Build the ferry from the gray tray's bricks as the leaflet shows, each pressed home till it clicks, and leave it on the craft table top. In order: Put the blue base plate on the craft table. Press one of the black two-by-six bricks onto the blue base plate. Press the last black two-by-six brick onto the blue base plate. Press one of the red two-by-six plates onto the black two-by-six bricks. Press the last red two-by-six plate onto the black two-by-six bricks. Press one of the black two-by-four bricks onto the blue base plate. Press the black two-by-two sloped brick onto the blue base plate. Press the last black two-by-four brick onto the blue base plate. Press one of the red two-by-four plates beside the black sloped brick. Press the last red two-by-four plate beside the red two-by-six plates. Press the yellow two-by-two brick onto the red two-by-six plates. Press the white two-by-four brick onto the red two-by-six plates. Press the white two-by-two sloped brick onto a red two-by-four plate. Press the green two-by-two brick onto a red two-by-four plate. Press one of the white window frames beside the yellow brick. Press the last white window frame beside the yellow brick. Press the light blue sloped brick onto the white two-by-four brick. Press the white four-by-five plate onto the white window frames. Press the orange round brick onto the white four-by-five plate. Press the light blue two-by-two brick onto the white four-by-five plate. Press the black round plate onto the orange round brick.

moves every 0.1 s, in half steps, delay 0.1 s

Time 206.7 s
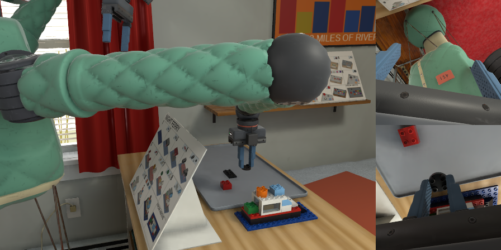C515 R549603505500600500597500525025e537513377 L450505501491597476479474406110e382424609

R518488374500498500500e464506419
R515498378
R512506401
R508510432
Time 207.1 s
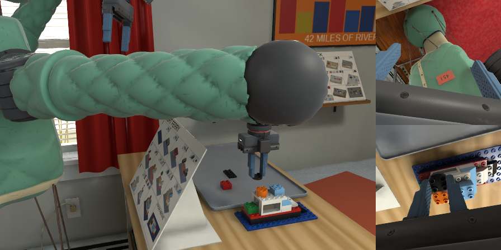C515 R552600480500600501597500526025e525516354 L450505501491597476479474406110e382423609

R505506468
hold
R499502498
hold
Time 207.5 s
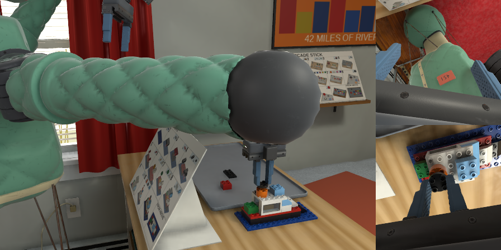C515 R553601475500600500597500526025e523517351 L450505501491597475479474406110e382423610

hold
hold
hold
R499502496
